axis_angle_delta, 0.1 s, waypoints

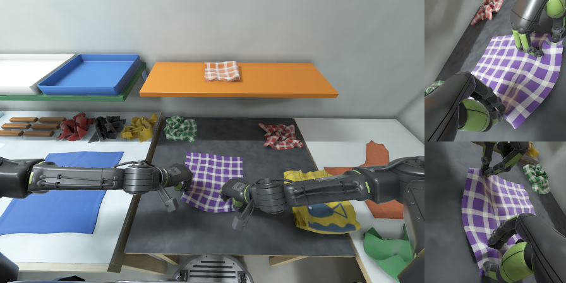R 329 -62 15, -1 -1 -100, 71 70 -2, 27, tips 15 25 124, 23 68 125, 6 67 125, -10 40 66, -21 39 60. L 363 107 48, 1 0 -100, -75 66 0, 0, tips 13 -40 125, 23 -51 125, 5 -49 126, -10 -43 56, -22 -42 51. Base. Camera 100 2 610, 66 1 -75, 2 -100 0

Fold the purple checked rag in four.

right position: 0.2 0.1 -0.3; rotation: -0.99 0.10 0.04 0.3; gripper: 2.0; thumb: 0.0 0.5 0.0; index: 0.0 -0.4 0.1; middle: 0.0 -0.4 0.1; ring: 0.0 0.0 0.0; little: 0.0 0.0 0.0
left position: 0.0 0.0 0.0; rotation: -0.97 -0.20 0.16 0.2; thumb: 0.4 -2.1 -0.8; index: -0.2 0.9 -0.4; middle: 0.0 1.0 -0.5; ring: 0.0 0.0 0.0; little: 0.0 0.0 0.0
base: 0.0 0.0 0.0
